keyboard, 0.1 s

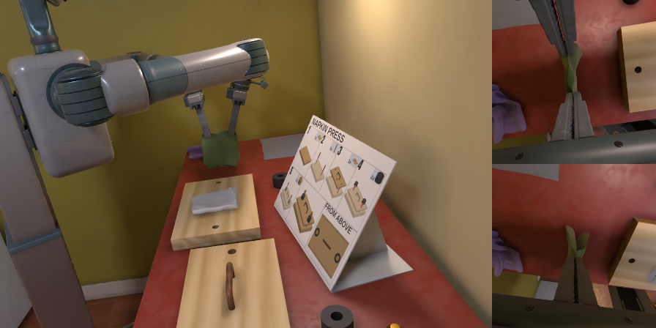R -112 405 1398, -34 94 -1, 4 0 -100, 3. L -203 405 1395, 12 99 1, 4 0 -100, 3. Base. Camera 565, -5 36 93, 99 14 0

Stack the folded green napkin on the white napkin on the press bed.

R> f1 e1 z2 L> f2 x3
